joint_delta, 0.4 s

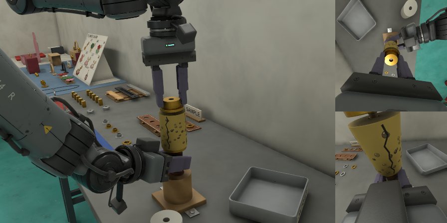R joints -19 2 -27 57 7 31 -1, 308 -55 100, 87 36 -34, 38 -93 0, 34. L joints 7 -6 -63 83 69 -94 71, 303 -58 239, -1 1 -100, -97 23 1, 35. Torso joints 756. Base. Camera 67 -604 417, 36 87 -33, 91 -41 -7

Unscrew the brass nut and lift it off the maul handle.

R500499500499501500498488 L494500505504499507496515
